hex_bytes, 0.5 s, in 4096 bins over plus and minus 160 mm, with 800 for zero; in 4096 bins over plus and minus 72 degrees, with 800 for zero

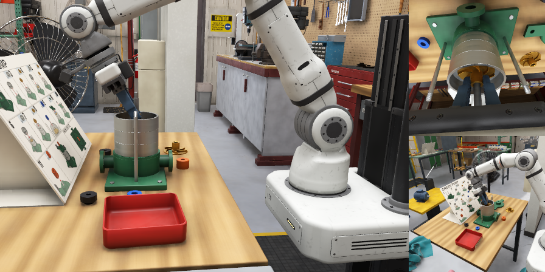R -151 171 850, 50 86 8, -15 0 99, 21. Camera 319, 1 25 97, 100 -3 0

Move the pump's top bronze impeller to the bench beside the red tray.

6337F64E0800800800FFF
